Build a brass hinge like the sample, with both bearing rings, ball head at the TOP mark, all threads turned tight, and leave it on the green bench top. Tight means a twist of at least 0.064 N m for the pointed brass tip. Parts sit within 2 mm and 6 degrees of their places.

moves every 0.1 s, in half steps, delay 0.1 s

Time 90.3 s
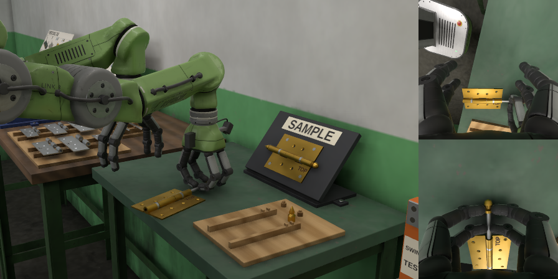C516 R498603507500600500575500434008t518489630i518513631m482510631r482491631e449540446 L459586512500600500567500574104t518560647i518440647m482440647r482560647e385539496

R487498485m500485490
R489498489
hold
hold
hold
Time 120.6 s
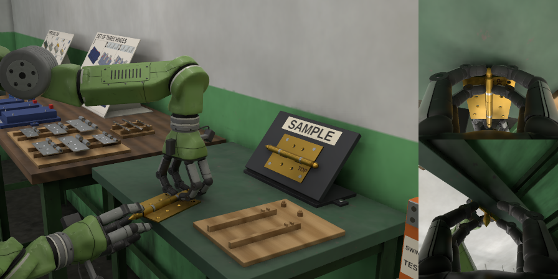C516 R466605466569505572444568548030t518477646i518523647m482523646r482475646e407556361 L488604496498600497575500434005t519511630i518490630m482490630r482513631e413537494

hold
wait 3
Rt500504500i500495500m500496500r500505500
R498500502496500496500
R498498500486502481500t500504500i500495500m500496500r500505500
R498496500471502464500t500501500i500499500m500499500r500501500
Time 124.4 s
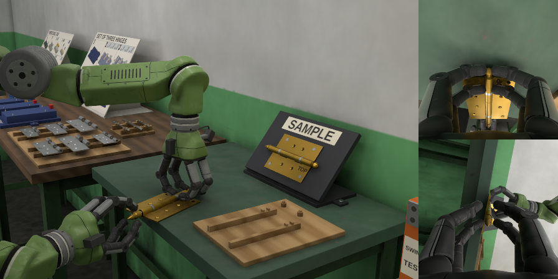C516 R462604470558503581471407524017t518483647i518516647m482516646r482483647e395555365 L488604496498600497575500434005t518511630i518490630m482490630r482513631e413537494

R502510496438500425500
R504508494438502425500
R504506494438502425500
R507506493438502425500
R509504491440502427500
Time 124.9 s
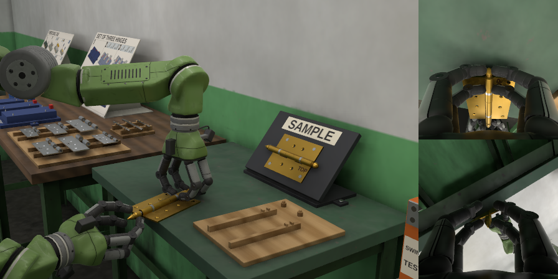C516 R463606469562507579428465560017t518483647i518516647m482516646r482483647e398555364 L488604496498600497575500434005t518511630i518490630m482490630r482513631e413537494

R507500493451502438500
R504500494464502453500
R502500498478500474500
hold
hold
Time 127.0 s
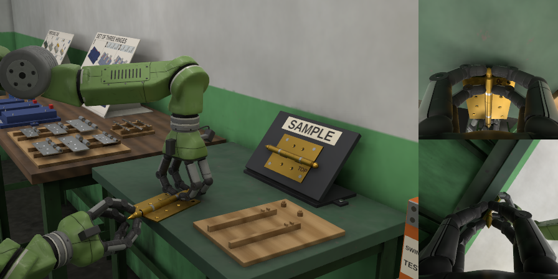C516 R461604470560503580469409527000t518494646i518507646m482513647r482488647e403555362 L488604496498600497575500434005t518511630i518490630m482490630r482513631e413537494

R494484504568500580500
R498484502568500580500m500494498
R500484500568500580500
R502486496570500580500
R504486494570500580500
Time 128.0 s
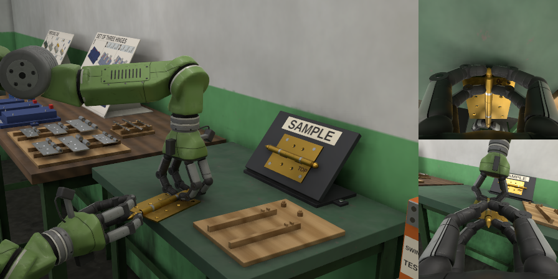C516 R464598468564493576576490436000t518493646i518507646m482513647r482487647e403556362 L488604496498600497575500434005t518511630i518490630m482490630r482513631e413537494

R509502491568500580500
R509504491568500580500
R509508493566500580500
R506510495566500580500
R504510496566500578500
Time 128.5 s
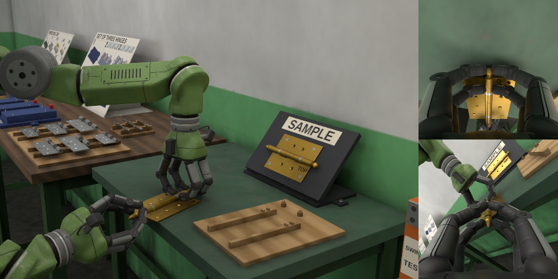C516 R467600465569496572543583464000t518493646i518507646m482512646r482488647e402556362 L488604496498600497575500434005t519511630i518490630m482490630r482513631e413537494

R502510498555500567500
R502508498540500549500
R500504500522500526500
hold
hold
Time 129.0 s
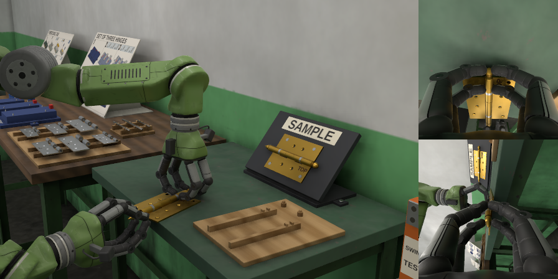C516 R468602465570499572508600494000t518493646i518507646m482512646r482487647e402556363 L488604496498600497575500434005t519511630i518490630m482490630r482513631e413537494

hold
R498498500496502496500t500499499i500500499m500497499r500504498
R498496502484502481500t500494500i500506500m500502500r500499499
R498494502469500461500t500490501i500510501m500505501r500496500
R496490504453500440500m500505500r500496500
R494488505440500425500r500497500
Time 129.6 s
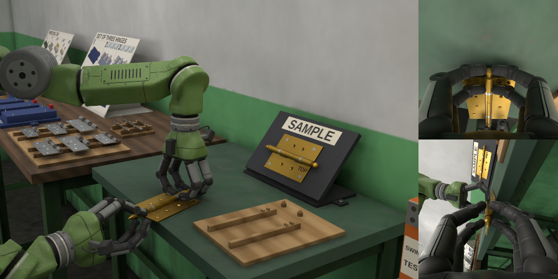C516 R468601465570498572522596482007t518488646i518511646m482514646r482485647e403556362 L488604496498600497575500434005t519511630i518490630m482490630r482513630e413537494

R491488507434500418500
R489490507432500418500
R487492509434500418500
R487496509435500416500
R485498509433500416500
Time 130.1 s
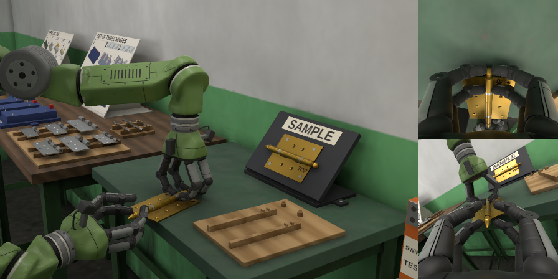C516 R466599467566492575573532440017t518483647i518516647m482517646r482483647e400556364 L488604496498600497575500434005t519511630i518490630m482490630r482513630e413537494

R485500511432500418500
R485502511432500418500
R487506507432500418500
R488508505432500418500
R490510505434500418500
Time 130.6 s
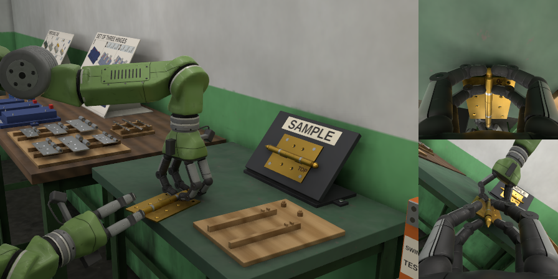C516 R463600469560494580554430454017t518483647i518517647m482517646r482482647e396556366 L488604496498600497575500434005t519511630i518490630m482490630r482513630e413537494

R492512505434500418500
R494514504432502418500
R496512502432502418500
R498512498432500418500
R500512496433500416500
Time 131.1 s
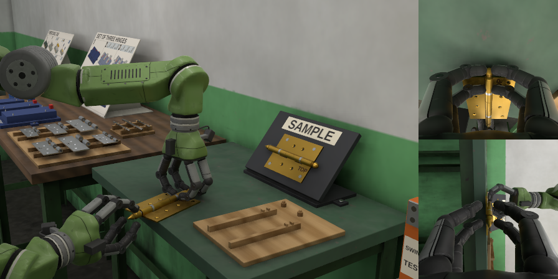C516 R462603470558500581492401506017t518483647i518517647m482517646r482482647e397556365 L488604496498600497575500434005t519511630i518490630m482490630r482513630e412537494

R502510496432500418500
R506508495430502418500
R507506493432502418500
R507506493433502416500
R509504491434502418500
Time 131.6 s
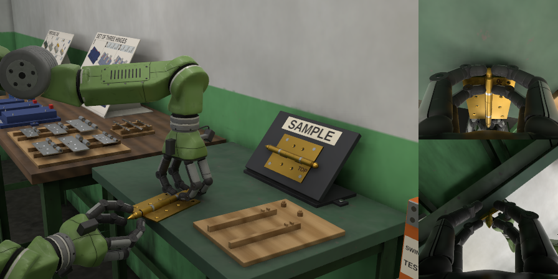C516 R464606469562507579428464559017t518483647i518517647m482517646r482482647e399555364 L488604496498600497575500434005t519511630i518490630m482490630r482513630e412537494

R509500493445502433500
R506498495458502450500
R502498496476500472500
hold
hold
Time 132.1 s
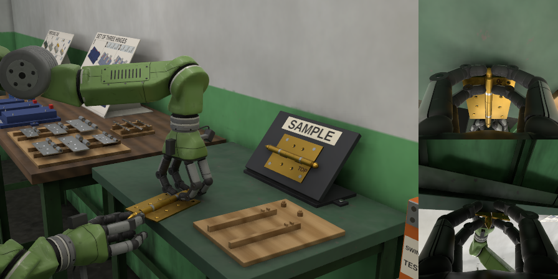C516 R465607467565507576425523562017t518483647i518517647m482517646r482482647e400555364 L488604496498600497575500434005t519511630i518490630m482490630r482513630e412537494

hold
R496498502500502500500t500504500i500496500m500498500r500503500
Rt500506500i500494500m500496500r500505500
R498500500500502500500m500496500
Rt500506499i500494499m500496500r500505500
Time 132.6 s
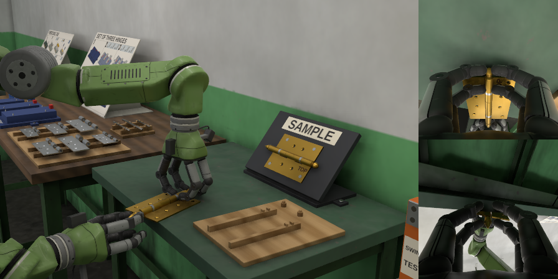C516 R465607467566507575426523563009t518487647i518513647m482515646r482485647e403555363 L488604496498600497575500434005t519511630i518490630m482490630r482513630e412537494

Rt500506500i500494500m500495500r500501500
R496498500504500504500t500505500i500494500m500501500
R494498504517500517500i500497500m500499500r500502499
R494500505531500535500t500502498i500495497m500494497r500508497
R489498507548500556500t500503498i500494496m500491497r500510497
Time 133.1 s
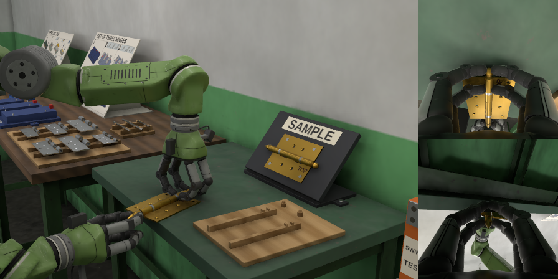C516 R465607468565507575424511565000t518493647i518507647m482514647r482486647e403555363 L488604496498600497575500434005t519511630i518490630m482490630r482513630e412537494

R487496509558500571500t500502498i500496497m500494498r500507498
R487494509564500577500m500494498
R487492509568500580500i500497499
R487488509568500580500
R489486507568498580500
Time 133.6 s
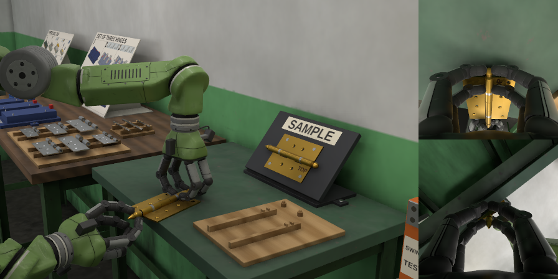C516 R463606470562506578442437551000t518493646i518506646m482514647r482488647e404556363 L488604496498600497575500434005t519511630i518490630m482490630r482513630e413537494

R492486505568498578500
R494484504566500580500
R496484502566500580500
R498484500568500578500
R500484498568500578500
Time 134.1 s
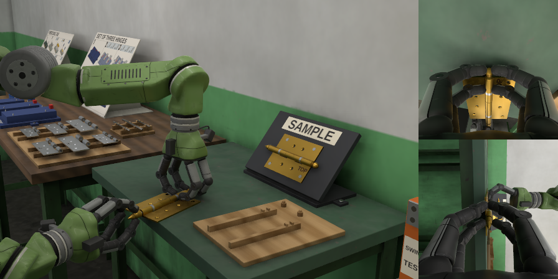C516 R461602471560499580515402488000t518493646i518506646m482514647r482488647e403556363 L488604496498600497575500434005t519511630i518490630m482490630r482513630e413537494

R502486496566500580500
R504488494566500580500
R507490493568500578500 Lt499491495i501519486m501520485r501477482
R509492491568500578500
R509496491568500580500
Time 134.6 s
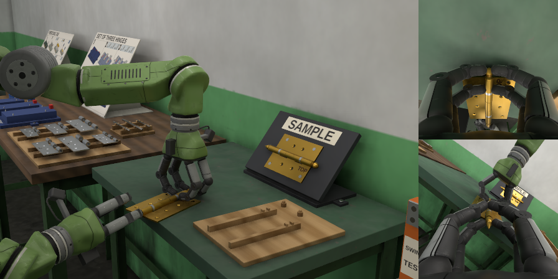C516 R463599469562494578567452443000t518493646i518506646m482514647r482488647e402556363 L488604496498600497575500434005t519511630i518490630m482490630r482513630e413537494

R509498491568500580500
R509502491566500580500
R509504491566500580500
R509506491566500580500
R507510493566500578500
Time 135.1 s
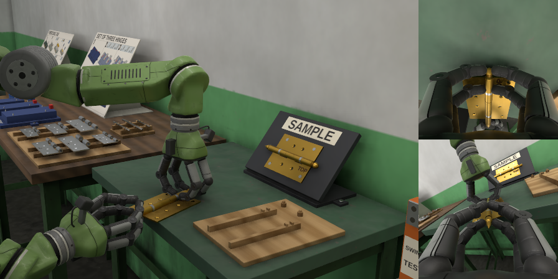C516 R466599466567494574564555446000t518493646i518506646m482514647r482488647e402556363 L488604496498600497575500434005t518511630i518490630m482490630r482513630e413537494

R504512494566502580500r500506498
R504512496566502580500
R504512496564500575500
R500510498553500564500
R498508500540500549500
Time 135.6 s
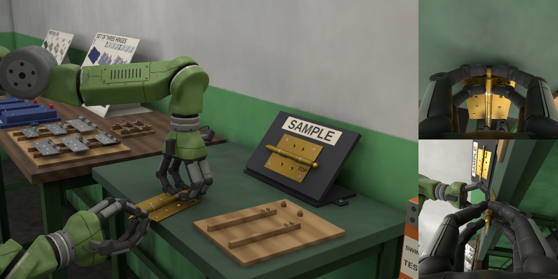C516 R468602465570499572510599492000t518493646i518506646m482513646r482487647e402556363 L488604496498600497575500434005t518511630i518490630m482490630r482513630e413537494

R498504502522500526500
hold
hold
hold
R498498500496500496500t500499500i500500499m500497499r500504498
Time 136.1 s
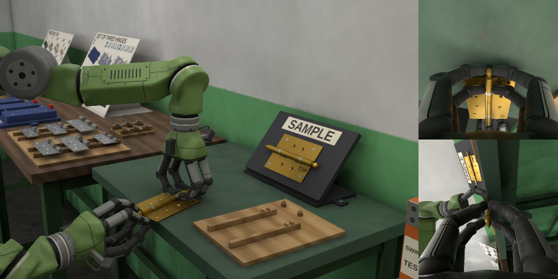C516 R468603465570501572487598511000t518493646i518506646m482513646r482487647e402556363 L488604496498600497575500434005t518511630i518490630m482490630r482513630e413537494

R500496500486500481500t500494501i500506500m500501500r500499499
R500494500469500463500t500491500i500510500m500504500r500497499
R498490502452500444500t500492501m500504500r500496500
R496486504442500427500t500495500i500506501r500497500
R494486504436500421500
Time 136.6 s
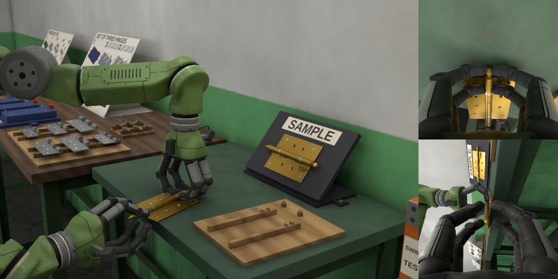C516 R468602465569498572520597484015t518484647i518515646m482516646r482483647e401556363 L488604496498600497575500434005t518511630i518490630m482490630r482513630e413537494

R492486505436500419500r500499500
R490488505436500421500r500501500
R487492507434500420500r500501500
R485494509434500420500
R485496509434500420500
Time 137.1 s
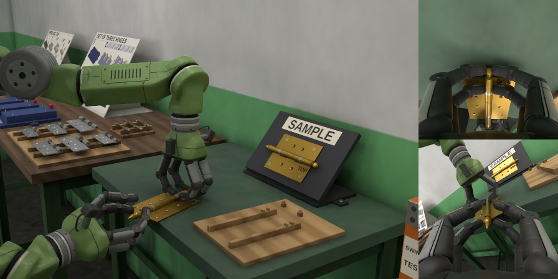C516 R466599467566493575570542442017t518483646i518517647m482517646r482483647e399556364 L488604496498600497575500434005t518511630i518490630m482490630r482513630e413537494

R487498509436500421500
R487500509436500421500
R485504511434500420500
R485506509434500420500
R489508507434500420500
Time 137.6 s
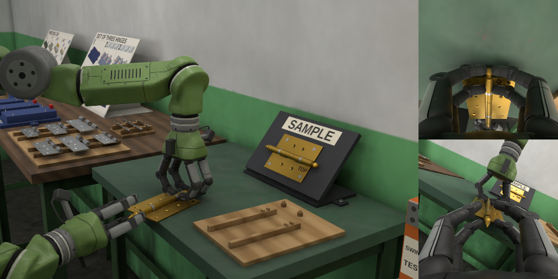C516 R463599469561493579566449445017t518483646i518517647m482517646r482483647e398556365 L488604496498600497575500434005t518511630i518490630m482490630r482513630e413537494

R492510505434500420500
R492512503436500421500
R494512502434500420500
R498512502434500420500
R498512500434500420500
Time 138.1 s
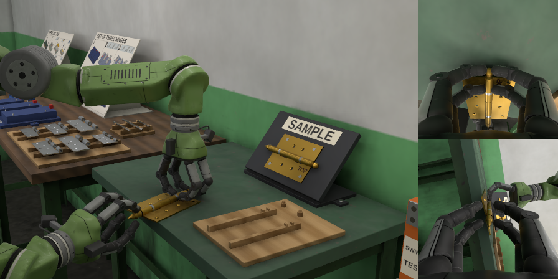C516 R462602470558499581505400496017t518483646i518517647m482517646r482483647e397556365 L488604496498600497575500434005t518511630i518490630m482490630r482513630e413537494

R500512498434500420500
R502510494434502420500
R505508492434502420500
R507508493434500420500e507504493 Le500498500
R509506493434502420500e504504496
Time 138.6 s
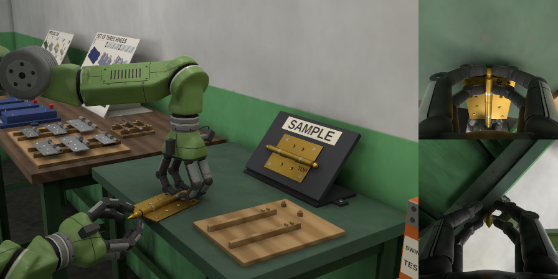C516 R463606469560505579439439550017t518483646i518517647m482517646r482483647e399555364 L488604496498600497575500434005t518511630i518490630m482490630r482513630e412537494

R509502493436502423500e506500496
R507498493447502436500e506498498
R504498494460502453500e504500498
R502498496478500472500
R500498500493500489500
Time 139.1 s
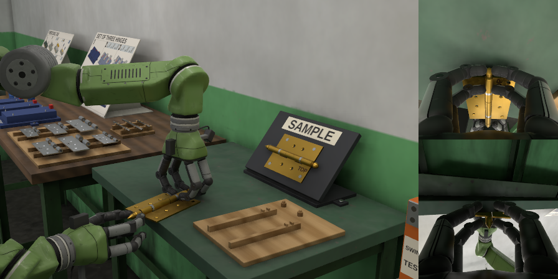C516 R465607467565507576424515564017t518483646i518517647m482517646r482483647e401556363 L488604496498600497575500434005t518511630i518490630m482490630r482513630e413536494

R498500500
hold
Rt500502500i500497500m500498500r500503500
R496498502500502500500t500505500i500495500m500495500r500505500
Ri500495500r500505500
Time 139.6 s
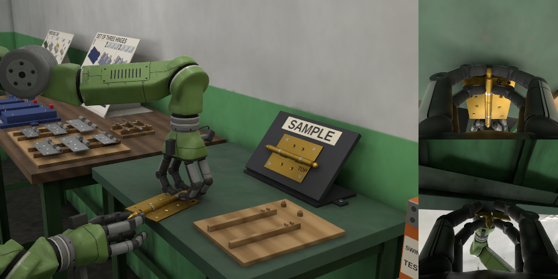C516 R466607467565507575425521563015t518484646i518515647m482516646r482484647e402556363 L488604496498600497575500434005t518511630i518490630m482490630r482513630e413536494

Rt500505500i500495500m500495500r500505500
Rt500505500i500495500m500500499r500500499
R498500500502502502500i500495500m500500499
R496500502504502504500t500505500i500494499r500500499
R494498504515500517500t500505500i500495500
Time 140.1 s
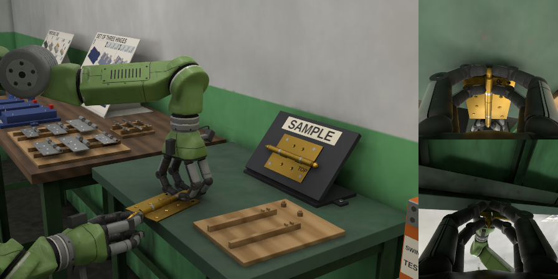C516 R465607467566507575426520564001t518491646i518509647m482515647r482486647e404556362 L488604496498600497575500434005t518511630i518490630m482490630r482513630e413536494

R494498504529500536500t500502499i500496498m500496499r500505499
R489498507548500556500i500496497m500495498r500505498
R487496509560500571500t500501498i500496497
R487492509566500578500m500495499
R487490509568500578500m500496499
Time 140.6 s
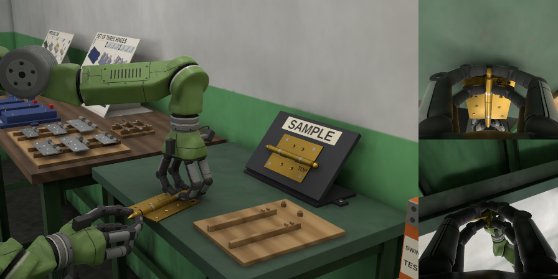C516 R464607469564507577428468562000t518493646i518506646m482514646r482488646e404556362 L488604496498600497575500434005t518511630i518490630m482490630r482513630e413536494

R489490509568500578500
R491488507568498580500r500504499
R492486505568498580500
R494484504568500580500
R496484502568500580500
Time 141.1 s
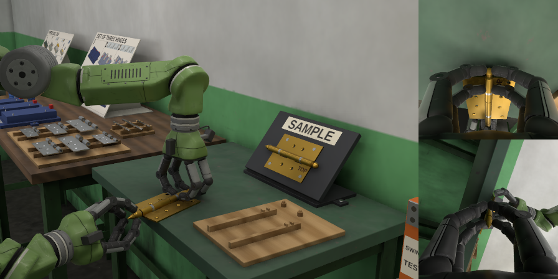C516 R462604471560502580480403517000t518493646i518506646m482514646r482488646e403556362 L488604496498600497575500434005t518511630i518490630m482490630r482513630e413536494

R498484500568500578500 L498498500
R500484498568500578500 Lt501490494
R502486496568500580500
R504488494568500578500
R507488493568500578500
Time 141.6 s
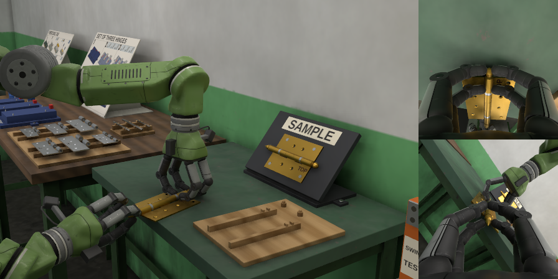C516 R462600470561496579550425457000t518493646i518506646m482512646r482488646e404556362 L488604496497600497575500433005t519511630i518490630m482489630r482513630e413536494

R509492493568500578500
R511494493568500578500
R511498493566500578500
R509500491568500580500
R509502491568500580500
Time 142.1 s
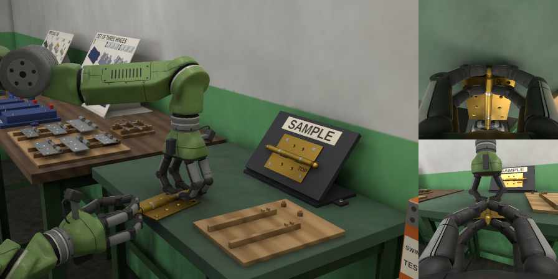C516 R465598468565493575575512435000t518493646i518506646m482511645r482489645e403557362 L488604496497600497575500434005t519511630i518490630m482490630r482513630e413536494

R509504493568500578500
R506508495568500578500
R506510495566500580500
R504512496566500580500
R502512498564502577500
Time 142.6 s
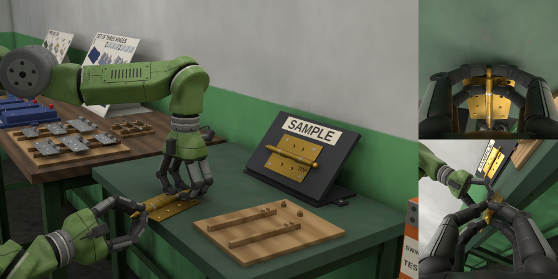C516 R467601466569497572534589471000t518493646i518506646m482511645r482490645e403557362 L488604496497600497576500434005t519511630i518490630m482490630r482513630e413536494

R500510500555502565500
R498508500540500547500
R498506500522500526500
hold
hold
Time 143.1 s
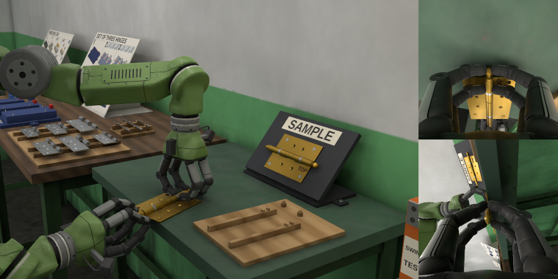C516 R468603465570501571484598514000t518493646i518506646m482511645r482490645e404557362 L488604496498600497576500435005t519511630i518490630m482490630r482513630e413536494

R500502500498500500500
hold
R498500500
hold
hold
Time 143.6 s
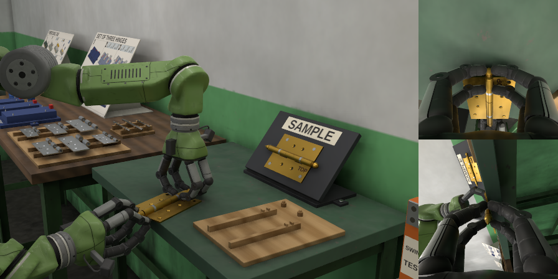C516 R468603465570501571484597515000t518493646i518506646m482511645r482490645e403557362 L488604496498600497576500435005t519511630i518490630m482490630r482513630e413536494

hold
R500500498498498498500t500499500i500501499m500501500r500499500
R502498498498496498500t500493501i500507501m500505501r500495501
R502500498498496500500t500489501i500512501m500507501r500492502
R502502498498496500500i500511501m500506501r500493501
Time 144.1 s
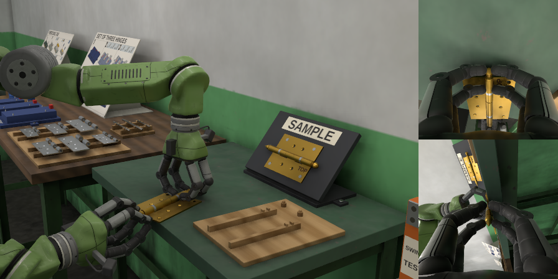C516 R469603465569501572484598515005t518489646i518509646m482514646r482487646e399557364 L488604496498600497576500435005t519511630i518490630m482490630r482513630e413536494

R502502498496496496500m500504501
R500498496484496481500
R500494496469498461500m500501500
R496490500453498440500
R494486504442498425500
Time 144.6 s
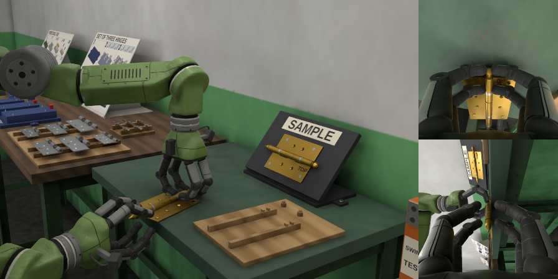C516 R470602464567499574504600497021t518482647i518518646m482519647r482481646e388557370 L488604496498600497575500434005t519511630i518490630m482490630r482513630e413536494

R494484504438500419500
R492486505437500417500
R489488507435500416500
R487490507437500417500
R485494509437500417500
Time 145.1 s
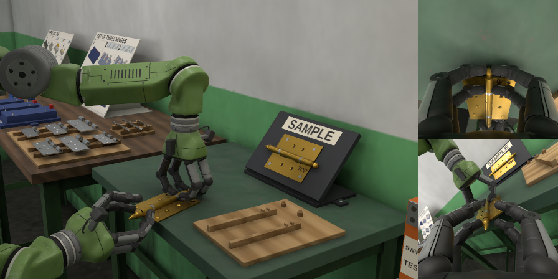C516 R468599466564495576567553447021t518481647i518519646m482519647r482481646e387556371 L488604496498600497575500434005t519511630i518490630m482490630r482513630e413536494

R485496509437500417500r500501500
R485498509437498417500
R485500509437498417500
R485504511437500417500
R487506509437500417500
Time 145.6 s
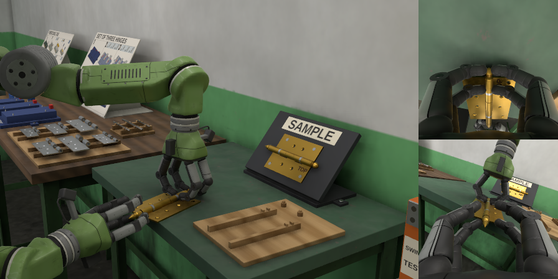C516 R465598468559494580571458444021t518481647i518519646m482519647r482481647e386556371 L488604496498600497575500434005t519511630i518490630m482490630r482513630e413536494

R489510507436500419500
R490512505434500418500
R492512505435500416500
R496512504437500417500
R498512500436498419500 Lt499491495i500520485r500477483
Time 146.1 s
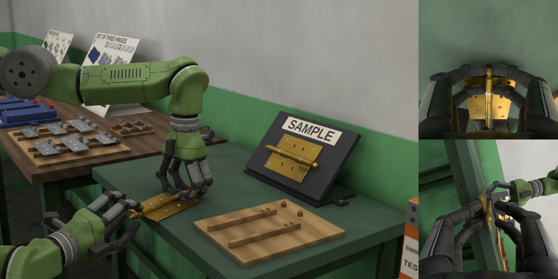C516 R463602470556499583511401491021t518481647i518519646m482519647r482481647e388556370 L488604496498600497575500434005t519511630i518490630m482490630r482513630e413536494

R498514498434500418500
R500512496437500417500
R504512496437500417500
R506510495437500417500
R507506493438500421500
